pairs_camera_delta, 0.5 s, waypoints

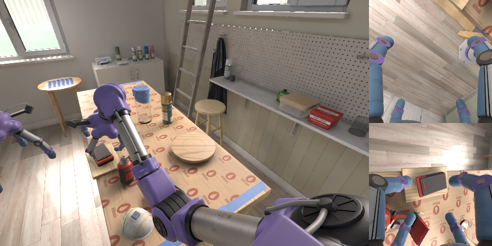R -346 75 755, -42 59 69, 25 -66 71, 112, tips 0 -66 179, 65 0 179, 0 66 179, -65 0 179. L -560 127 579, -3 86 52, 93 -17 34, 195, tips 0 110 179, 110 0 179, 0 -110 179, -110 0 179. Camera 1551, 0 -84 -54

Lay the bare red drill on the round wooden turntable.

R: position x=+43 y=+2 z=-29 rotation rx=+6.3 ry=-16.6 rz=-12.3 grip=+1 thumb thumb_x=+0 thumb_y=+0 thumb_z=+0 index index_x=+0 index_y=+0 index_z=+0 middle middle_x=+0 middle_y=+0 middle_z=+0 ring ring_x=+0 ring_y=+0 ring_z=+0 | L: position x=+0 y=+0 z=+0
